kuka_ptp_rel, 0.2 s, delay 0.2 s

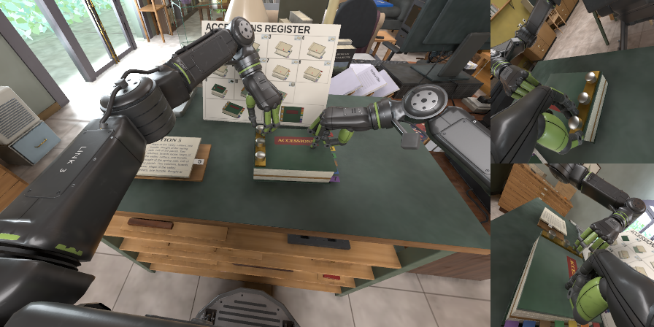R joints 67 51 -57 94 115 -61 -46, 497 -130 69, 7 35 -94, 19 92 35, 0, tips 21 44 80, 17 49 125, 6 44 75, -10 40 66, -20 34 61. L joints 93 3 -80 33 120 -103 -94, 541 20 82, 0 0 -100, 65 76 0, 27, tips 15 -26 124, 24 -68 126, 6 -68 125, -10 -40 66, -21 -39 60. Torso joints 322. Base. Head 7 49. Camera 98 8 428, 65 8 -75, 12 -99 0

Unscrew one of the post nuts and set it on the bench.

L: PTP_REL {A1 -0.05, A2 0.32, A3 0.15, A4 0.38, A5 0.02, A6 0.18, A7 0.46}
L: GRIP(16.5)
L: SET_thumb({thumb_x 0.1, thumb_y -2.6, thumb_z 0.0})
L: SET_index({index_x 0.0, index_y 4.1, index_z 0.0})
L: SET_middle({middle_x 0.0, middle_y 2.4, middle_z 0.0})
